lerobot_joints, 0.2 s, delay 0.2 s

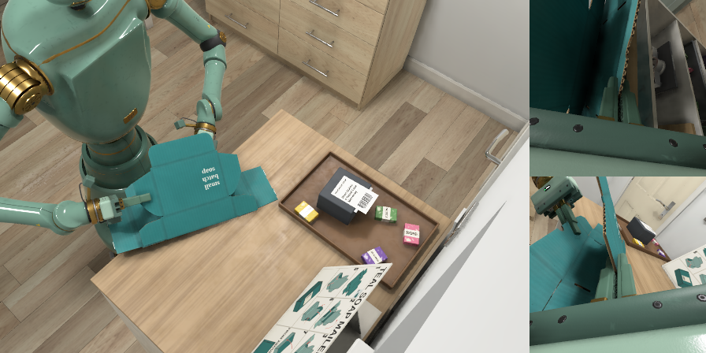R joints -13 59 -7 122 -47 30 -153, 410 -209 915, 55 83 -12, 59 -28 76, 2. L joints 29 34 -59 108 -129 21 79, 428 -26 827, 39 -87 -29, -40 13 -91, 3. Torso joints 290. Base. Camera 1039 -605 2061, -29 46 -84, 83 56 2
{"right_j1.pos": -12.9, "right_j2.pos": 58.6, "right_j3.pos": -7.5, "right_j4.pos": 121.5, "right_j5.pos": -46.8, "right_j6.pos": 29.6, "right_j7.pos": -153.3, "right_grip.pos": 2, "left_j1.pos": 29.0, "left_j2.pos": 33.5, "left_j3.pos": -59.3, "left_j4.pos": 108.5, "left_j5.pos": -128.6, "left_j6.pos": 20.5, "left_j7.pos": 79.1, "left_grip.pos": 3, "t1.pos": 289.6, "forward.pos": 0.0, "left.pos": 0.0, "turn_left.pos": 0.0}

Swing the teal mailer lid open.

{"right_j1.pos": -13.1, "right_j2.pos": 57.9, "right_j3.pos": -8.2, "right_j4.pos": 121.3, "right_j5.pos": -48.0, "right_j6.pos": 30.2, "right_j7.pos": -155.4, "right_grip.pos": 0, "left_j1.pos": 28.5, "left_j2.pos": 32.6, "left_j3.pos": -58.6, "left_j4.pos": 108.6, "left_j5.pos": -130.7, "left_j6.pos": 21.9, "left_j7.pos": 80.0, "left_grip.pos": 0, "t1.pos": 289.6, "forward.pos": 0.1, "left.pos": 0.1, "turn_left.pos": 0.0}
